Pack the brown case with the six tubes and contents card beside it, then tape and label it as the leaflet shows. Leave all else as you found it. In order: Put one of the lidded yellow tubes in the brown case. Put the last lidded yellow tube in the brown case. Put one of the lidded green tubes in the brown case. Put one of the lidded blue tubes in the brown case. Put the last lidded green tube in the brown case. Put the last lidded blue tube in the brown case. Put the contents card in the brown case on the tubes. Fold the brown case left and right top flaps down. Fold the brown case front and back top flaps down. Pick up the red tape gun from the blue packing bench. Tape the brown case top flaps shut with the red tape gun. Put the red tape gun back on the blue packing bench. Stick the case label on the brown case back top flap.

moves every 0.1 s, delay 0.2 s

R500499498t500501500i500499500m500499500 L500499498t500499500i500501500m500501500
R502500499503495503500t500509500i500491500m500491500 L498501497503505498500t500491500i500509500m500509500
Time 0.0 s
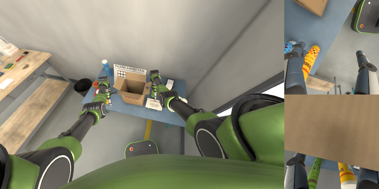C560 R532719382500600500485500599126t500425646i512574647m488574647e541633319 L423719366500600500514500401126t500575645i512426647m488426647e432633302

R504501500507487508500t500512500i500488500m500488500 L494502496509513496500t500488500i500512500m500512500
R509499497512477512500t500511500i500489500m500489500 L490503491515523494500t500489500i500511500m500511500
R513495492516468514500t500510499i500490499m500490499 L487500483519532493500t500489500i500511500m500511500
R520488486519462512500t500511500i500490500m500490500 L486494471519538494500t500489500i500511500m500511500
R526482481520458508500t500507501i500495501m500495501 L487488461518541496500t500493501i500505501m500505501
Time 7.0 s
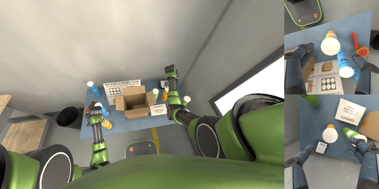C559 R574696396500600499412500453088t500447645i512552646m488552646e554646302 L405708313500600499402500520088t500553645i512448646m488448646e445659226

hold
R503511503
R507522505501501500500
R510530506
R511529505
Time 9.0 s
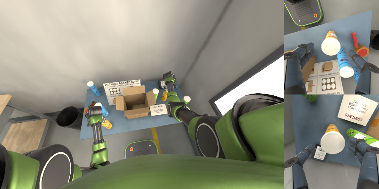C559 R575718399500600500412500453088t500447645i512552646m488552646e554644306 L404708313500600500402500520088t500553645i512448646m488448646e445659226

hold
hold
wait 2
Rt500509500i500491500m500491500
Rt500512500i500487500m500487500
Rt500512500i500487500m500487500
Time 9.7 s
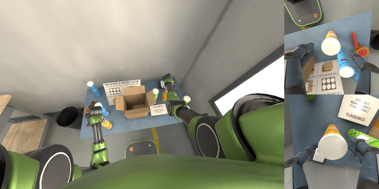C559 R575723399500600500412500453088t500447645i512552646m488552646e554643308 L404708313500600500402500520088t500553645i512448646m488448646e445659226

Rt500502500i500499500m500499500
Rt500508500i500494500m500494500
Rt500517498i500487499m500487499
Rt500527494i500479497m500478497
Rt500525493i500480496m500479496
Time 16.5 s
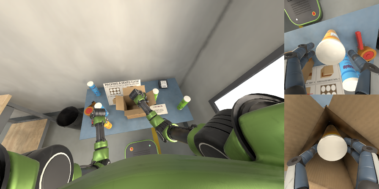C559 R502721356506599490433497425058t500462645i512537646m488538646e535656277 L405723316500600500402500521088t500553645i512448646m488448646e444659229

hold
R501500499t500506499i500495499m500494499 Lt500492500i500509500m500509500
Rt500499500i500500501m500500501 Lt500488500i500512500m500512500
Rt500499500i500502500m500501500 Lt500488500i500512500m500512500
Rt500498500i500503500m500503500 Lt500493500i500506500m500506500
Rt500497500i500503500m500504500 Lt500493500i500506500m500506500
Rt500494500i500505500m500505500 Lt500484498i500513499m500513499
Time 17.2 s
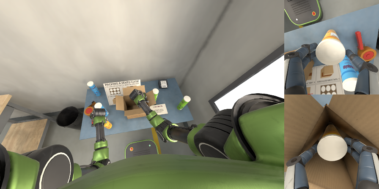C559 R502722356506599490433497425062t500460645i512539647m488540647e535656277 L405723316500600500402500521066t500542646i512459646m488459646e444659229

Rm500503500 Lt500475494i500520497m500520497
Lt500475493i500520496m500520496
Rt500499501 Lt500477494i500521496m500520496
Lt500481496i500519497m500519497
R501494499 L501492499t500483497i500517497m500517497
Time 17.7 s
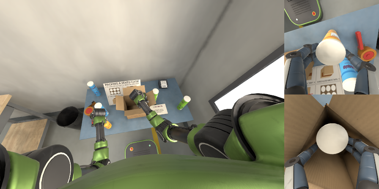C559 R502722356506599490433497425072t500455645i512544647m488544647e535656277 L405723316500600500402500521058t500537645i512461647m488461647e444659229

R501485499 L501480499t500485498i500516498m500516498
R500472499 L502465502500501500500t500486498m500515498
R500459499 L504450505501502501500i500515498m500514498
R502448501501501501500 L507440510503503501500i500514498
R504440505501504501500 L509435514504504501500m500513498
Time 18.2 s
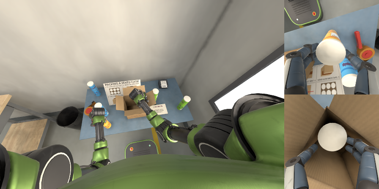C559 R502718356506599490433497425073t500455646i512544647m488544647e536656276 L405718316500600500402500521059t500538645i512461647m488462647e444659228

R511440515504512503500 L511434517504505502500
R519448529508523506500 L511433518504505502500t500486498
R528458540511531508500 L511433518505505502500
R536467547513536509500 L511433518505505501500
R542472548514538509500 L512434518505505501500
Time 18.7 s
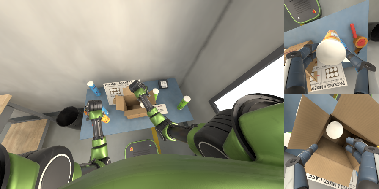C559 R505695361502600495425498434073t500455646i512544647m488544647e535655280 L409692323498600505404497527059t500538645i512462647m488462647e443660233

R546475546515538508500 L512434518505505502500
R548479545514537507500 L514434518504506502500
R550485544512535505500 L517435519504507502500
R548500542507532503500 L524439522504509501500
R543520538500527500500 L531444524503511501500
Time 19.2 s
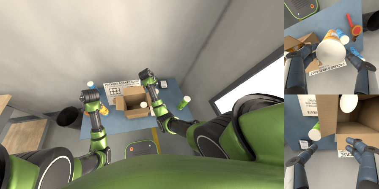C559 R522683380492598517402495481073t500455646i512544647m488544647e538652289 L413664330496599513406492534059t500538645i512462647m488462647e440659246

R532540528493520499500 L540453525502514500500
R520555515486511498500 L549462525501517500500
R509558503484505498500 L557474522500519500500
R504551494485502498500 L563484517499520500500
R502536490489501498500 L566493512498521499500
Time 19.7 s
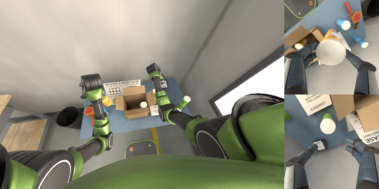C559 R538693394498599517402495518073t500455646i512544647m488544647e540645303 L427642340498598517414489549059t500538645i512462647m488462647e442655266

R501522491493500499500 L567498508497521499500
R501511494496500500500 L563507506495519499500
L556520505491515500500
L543530504489509500500
L528532503489505501500
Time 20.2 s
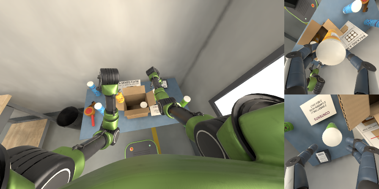C559 R539708392500600501402500520073t500455646i512544647m488544647e539640311 L455639346502599514432492573059t500538645i512462647m488462647e451652273

L516527502491502501500
L508518500
L503509499497500500500
hold
hold
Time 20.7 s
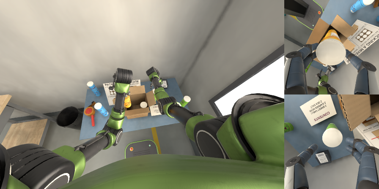C560 R539709392500600500402499520073t500455646i512544647m488544647e539640311 L467651347501600499438501579059t500538645i512462647m488462647e455652272

hold
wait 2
R499498499
hold
hold
R499499498
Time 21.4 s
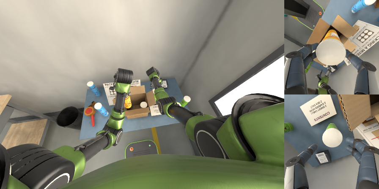C560 R539709392500600500402500520073t500455646i512544647m488544647e539640311 L467652347501600498438502579059t500538645i512462647m488462647e455652273

hold
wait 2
R500507498t500492500i500508500m500508500 L501506501
R500515498500500499500 L502514502500501500500
R500523498 L502526502
R499525498 L502536501
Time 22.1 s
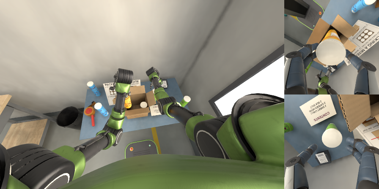C559 R539710392500600500402500520079t500451646i512548647m488548647e539640311 L468653347501600498438502579059t500538645i512462647m488462647e455652273

R499526498 L501547500500497500500
R499524498 L501555501499493501500
R500519498 L501561501498489502500
R500512499 L502564502497486503500
L502566502497485503500
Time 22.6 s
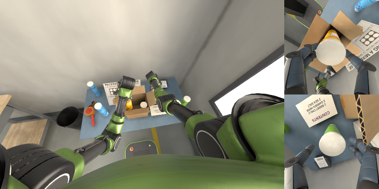C559 R539721392501600500402501520088t500447646i512552647m488552647e538637314 L468671348500600497435503576059t500538645i512462647m488462647e452655266

R500502498 L502566503497485503500
L502566503498486503500
L502564502498486503500
L501556501498489502500
L500548501499493501500
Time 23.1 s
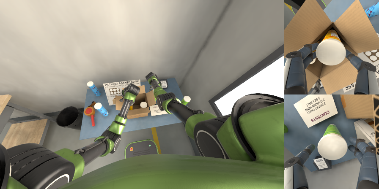C560 R539723392500600500402500520088t500447646i512552647m488552647e538635316 L469699350497600492421503561059t500538645i512462647m488462647e452655264

L500539500
L500532499
L500523499
L500516498
hold
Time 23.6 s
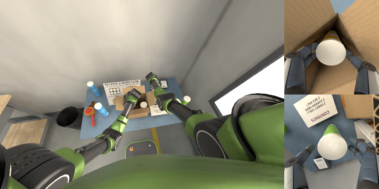C560 R539723391500600500402500520088t500447646i512552647m488552647e538635316 L470718350496599490416502554059t500538645i512462647m488462647e453654267

L500503499
L500500499500499500500
R500499499
hold
hold
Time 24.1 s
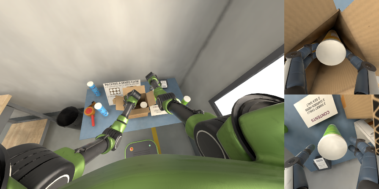C559 R539723392500600500402500520088t500447646i512552647m488552647e538635316 L470721351496599490416502553059t500538645i512462647m488462647e454654267

hold
Rt500507500i500492500m500492500 L499501499t500493499i500507499m500506499
Rt500511500i500488500m500488500 Lt500499500i500500501m500500501
Rt500511500i500488500m500488500 Lt500501500i500498500m500499500
Rt500511500i500489500m500489500 Lt500503500i500497500m500497500
Rt500503500i500497500m500497500 Lt500504500i500497500m500497500
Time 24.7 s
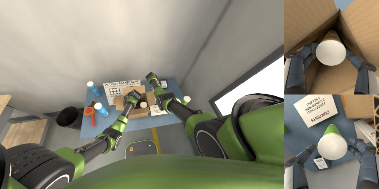C559 R539723392500600500402500520077t500452646i512546647m488546647e537635316 L470721351496599490415502553060t500539645i512461647m488461647e454654267

Rt500512498i500491499m500491499 Lt500506500i500495500m500495500
Rt500521495i500484497m500484497 Li500497500
Rt500525493i500480496m500480496
Rt500521496i500482497m500482497 L500499498m500499500
Rt500519496i500481497m500481497
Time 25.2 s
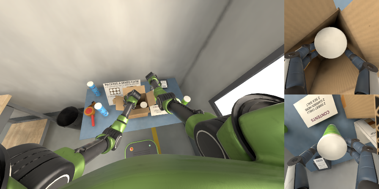C560 R539724392500600500402500520059t500462645i512538646m488538647e538635316 L470722351496599490415502553071t500545645i512456647m488456647e454654267

R500492498t500516497i500483497m500482497 L500494498
R500481499t500515498i500484498m500484498 L500486499
R499466501500497500500t500514498i500485498m500485498 L499474499
R499452504500493500500t500514498i500486498 L499463499
R498443510500488500500t500514498i500487498m500486498 L498453499
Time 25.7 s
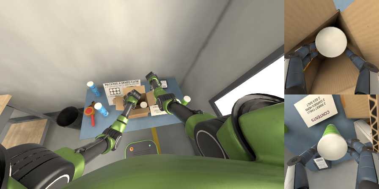C560 R539722392500600500402500520058t500463645i512538646m488538647e538636315 L470720350496599490415502553073t500546645i512456647m488456647e454654267

R498439515500483500500m500487498 L496444500
R497437519500479500500 L486444501500498500500
R498437521500477500500t500513498 L470451503501496499500
R497437521500477500500 L454463503501495499500
R497437521500477499500 L442475502501493499500
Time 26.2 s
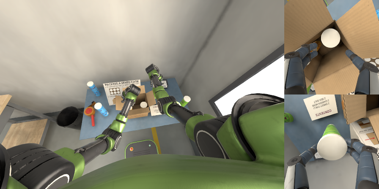C559 R539699397500600500400500502059t500462645i512538646m488538647e538639312 L468701351496599490415502553073t500546645i512456647m488456647e453654267

R497437520500477499500 L437483501502493499500
R497436521500477500500 L435489499502492500500
R496437520500477500500 L435495498502492500500
R495436519501476500500 L435501498502492501500
R490437514501476500500 L436507499503492501500
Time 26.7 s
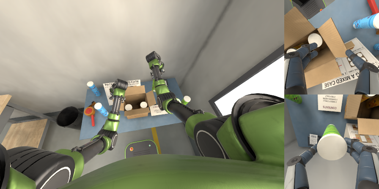C560 R538673406500600500405500468059t500462645i512538646m488538647e538634317 L446690353499600492411503545073t500546645i512456647m488456647e447655266

R483438507501476500500 L437513499503492501500
R473444495502477500500 L438519499503492501500
R465453482503479500500 L439524498503493501500
R460466468503483500500 L441528496503493501500
R459479457503487500500 L443530494503493501500
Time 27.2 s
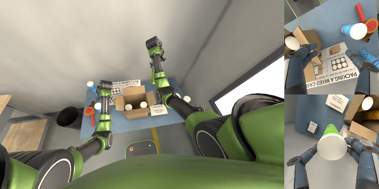C560 R533647412500600501422501438059t500462645i512538646m488538647e535628323 L419693354500600495406502534073t500546645i512456647m488456647e440656265

R461489449503491501500 L448529492503493500500
R465495444503494502500 L457524492503494500500
R469499442502495502500 L469518493502495500500
R473503441501496502500 L482511495
R477511445499496502500 L491505497
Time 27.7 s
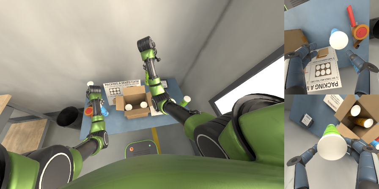C560 R516638396499600507435504424059t500462645i512538646m488538647e529635313 L396705353501600499403501524073t500546645i512456647m488456647e435655265

R481522453496497500500 L497501498501500501500
R485530464494499499500
R489532476493500498500
R493526485494500498500 L501499500
R497517492496500499500
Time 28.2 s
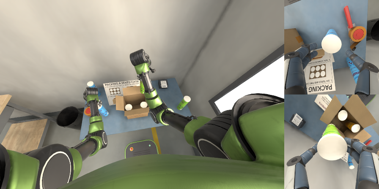C559 R505644375498600505439502420059t500462645i512538646m488538647e527644300 L390709352500600500402500522073t500546645i512456647m488456647e433655265

R499508496
R500502498499500500500
hold
R501499498
hold
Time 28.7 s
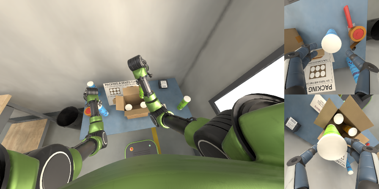C559 R503652371499600499439499421059t500462645i512538646m488538647e527646296 L390709352500600500402500522073t500546645i512456647m488456647e433655265

hold
hold
hold
hold
R502499499 L501498499
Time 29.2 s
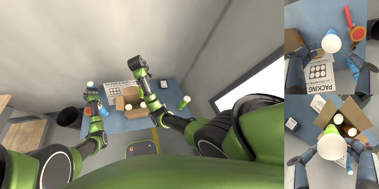C559 R503652371499600499439499420059t500462645i512538646m488538647e527646296 L390709352500600500402500522073t500546645i512456647m488456647e433655265

hold
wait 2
R500506499 L501507499t500504501i500496500m500496500
R499515499499499501500 L500516500t500508501i500492500m500492500
R499527498 L500523500t500507500m500493500
R500536498 L500526500
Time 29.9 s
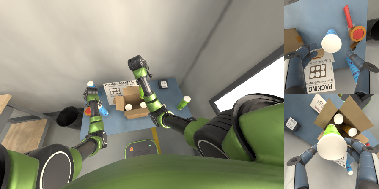C559 R503652371499600499439499420059t500462645i512538646m488538647e527646296 L390709352500600500402500522074t500546645i512455647m488455647e433655265

R500547498500501499500 L500527500
R500555498501502499500 L501525499
R499561497502503498500 L501519499
R498564497503503498500 L501513499
R498565496503503498500 L501507499
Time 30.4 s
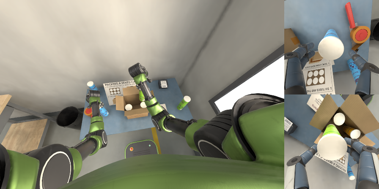C559 R502668371500600498439498421059t500462645i512538646m488538647e530650290 L390720352500600500402500522088t500553645i512448647m488448647e433655266

R498565496503504498500
R498565497503504498500
R498564497503504498500
R498557497
R499548497
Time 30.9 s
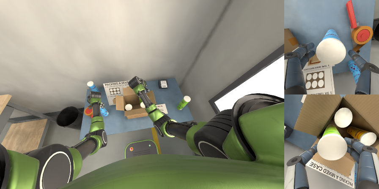C559 R501696370503600501435503424059t500462645i512538646m488538647e533653283 L390723353500600500402500522088t500553645i512448647m488448647e433655266

R500538498501501500500
R500532498
R501523499
R501516499
hold
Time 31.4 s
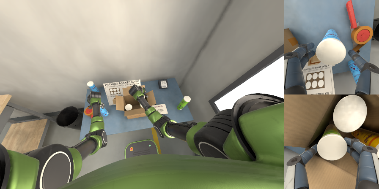C559 R500717370505600502433505426059t500462645i512538646m488538647e533654282 L390723352500600500402500522088t500553645i512448647m488448647e433655266

R501503499
hold
hold
hold
Rt500507499i500493499m500493499 Lt500491500i500507500m500508500
Rt500501500i500499500m500499500 Lt500488500i500511500m500511500
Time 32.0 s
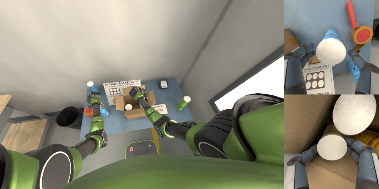C559 R500722370504600503433505426059t500462645i512538646m488538647e532653283 L390723353500600500402500522088t500553645i512448647m488448647e433655266

Rt500499500i500502500m500502500 Lt500488500i500511500m500511500
Rt500498500i500503500m500503500 Lt500489500i500511500m500511500
Rt500497500i500504500m500504500 Lt500495500i500505500m500505500
Rt500494500i500505500m500505500 Lt500499500i500505500m500505500
Rm500504500 Lt500495499
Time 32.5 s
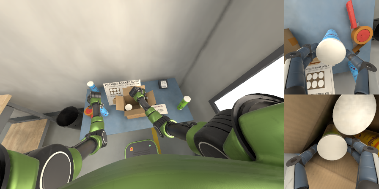C559 R500722370504600503433505426064t500459645i512540647m488540647e532653283 L390723353500600500402500522062t500540645i512460647m488461647e433655266

Rt500497500 Lt500485497i500510498m500510498
Ri500501500 Lt500476495i500516497m500516497
Li500517497m500517497
R501495499 L501492499t500480496
R501486499 L501480499t500482497i500516498m500516498
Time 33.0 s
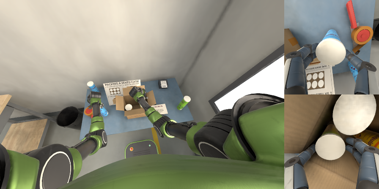C559 R500722370504600503433505426073t500454645i512544647m488544647e532653283 L390723352500600500402500522058t500537645i512461647m488462647e433655266

R501473499 L504465499t500484498i500514498m500514498
R501460499 L509450501501502501500t500485498i500513498m500513498
R503450500 L515441502501504501500t500486498
R507442501500501500500 L521436503502506501500i500512498m500512498
R520445503499503500500 L524435504502507501500t500487498
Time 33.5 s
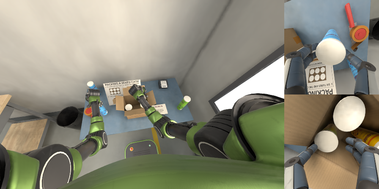C559 R501712370504600503433505426073t500454645i512544647m488544647e533654282 L392712353500600501403499523059t500537645i512461647m488462647e434655265

R537455507499506500500 L526435504502507501500
R553469508499508500500 L526435504502507500500
R563480508499510500500 L527436504502507500500
R567487506499511501500 L527435504502508500500
R568490503499511501500 L527435504502508501500
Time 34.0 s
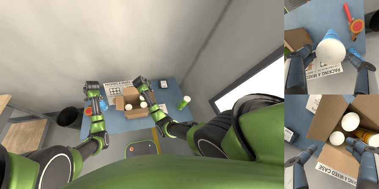C559 R513693372504600502428504431073t500454645i512544647m488544647e536654283 L402685355499600505405497532059t500537645i512461647m488462647e436656265

R569491500500511500500 L528436505502508501500
R569492497500511500500 L529437506502507501500
R569494497500511500500 L533440507502507500500
R568497497500511500500 L538443509502508500500
R568501498499512499500 L544450511502508500500
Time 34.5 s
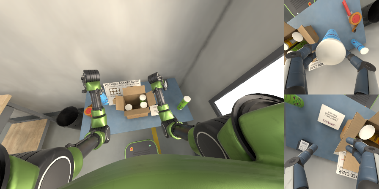C559 R542689373503600501418503443073t500454645i512544647m488544647e544656281 L413658357498600508410495543059t500537645i512461647m488462647e437653273

R568505499500512499500 L551458513502508499500
R568509501500512499500 L557469514503507498500
R568514502500511500500 L562480513502507498500
R566517502500511500500 L565490511502507498500
R565520501500511500500 L566497510502506498500
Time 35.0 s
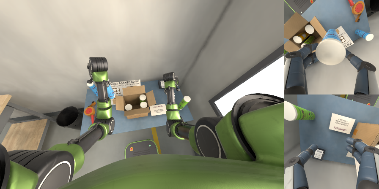C559 R570691372502600499409502458073t500454645i512544647m488544647e550656280 L433640362500599512415494552059t500537645i512461647m488462647e443647285

R564521500501511500500 L562507508499505498500
R564522498501510500500 L554520506494504499500
R564522494501510500500 L540529504491503500500
R563522490501511500500 L526532503490502500500
R557520488501510500500 L514526501492501500500
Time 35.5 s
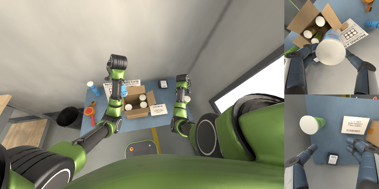C559 R598700372501600499404501472073t500454645i512544647m488544647e557655284 L459642366502600509419496559059t500537645i512461647m488462647e454645287

R547517487501508500500 L506517500494500500500
R534511489501506500500 L502509499
R521506492
R510503495500502500500
hold
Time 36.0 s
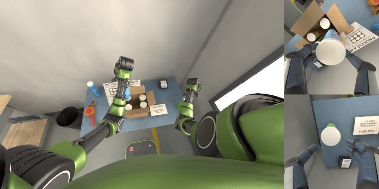C559 R619708367500600500401500485073t500454645i512544647m488544647e564653285 L465651366501600499420502560059t500537645i512461647m488462647e456644287

hold
R500499499
hold
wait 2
L498498498
R497498498 L497499498
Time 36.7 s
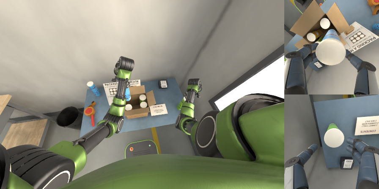C559 R621709366500600500401500486073t500454645i512544647m488544647e566653286 L465652366501600499420502560059t500537645i512461647m488462647e457644288

L497499498
hold
hold
hold
R497506499t500496501i500504500m500504500 L503505497
R496515498t500493501i500508500m500508500 L507512496
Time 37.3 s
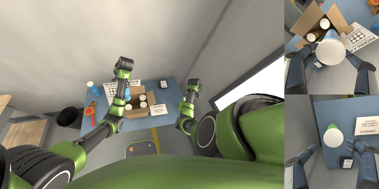C559 R620708366500600500401500486073t500454645i512544647m488544647e565653286 L464652366501600499420502560059t500537645i512461647m488462647e456644287

R495523498i500507500m500507500 L507524496
R496526498501500499500t500496500 L505534497
R497526499 L502546498501500500500
R498524499 L500554498502499501500
R499519499 L499561497502498502500
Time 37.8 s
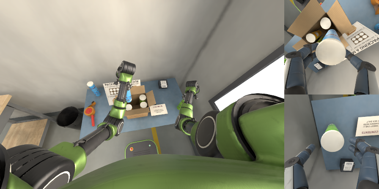C559 R619716366500600500401500486087t500448646i512551647m488552647e565653285 L467660365501600499420502560059t500537645i512461647m488462647e456646284

R499513498 L499564497502497503500
L500566497502496503500
L500566497502496503500
R500500499 L500567497502496503500
L499565497502497503500
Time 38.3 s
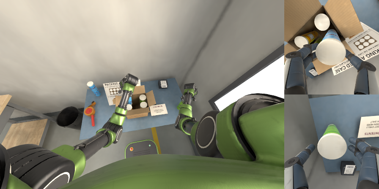C559 R619723366500600500401500486087t500447646i512552647m488552647e565653286 L467687365498600501417498556059t500537645i512461647m488462647e454651276

L499558497502498502500
L499549498
L499540498501499501500
L499533498
L500524498
